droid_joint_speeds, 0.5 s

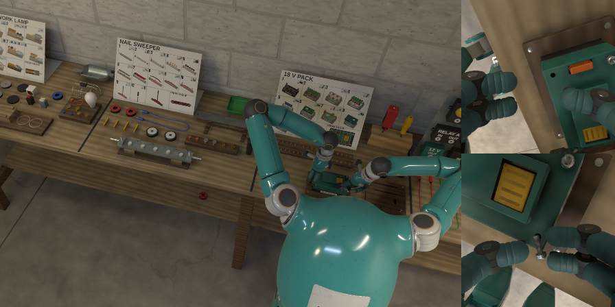R joints 102 58 -74 137 -100 71 -8, 345 -33 69, 15 29 -95, 41 -89 -21, 13, tips 0 -16 129, 12 14 130, -12 14 130. L joints 131 63 -99 132 -72 69 69, 337 105 108, 0 0 -100, 93 -37 0, 33, tips 0 26 129, 12 -24 131, -12 -24 131. Torso joints 438. Base. Camera -786 299 1485, 64 10 -76, 22 -97 6

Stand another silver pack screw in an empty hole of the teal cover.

[0.23, -0.26, -0.10, -0.32, 0.42, 0.30, -0.15, 0.89, 0.000, 0.000, 0.000, 0.000, 0.000, 0.000, 0.000, 0.000, 0.000, 0.00, 0.01, 0.00, 0.00, 0.00, 0.00, -0.01, 0.73, 0.000, 0.000, 0.000, 0.000, 0.000, 0.000, 0.000, 0.000, 0.000, -0.001, 0.000, 0.000, 0.000]
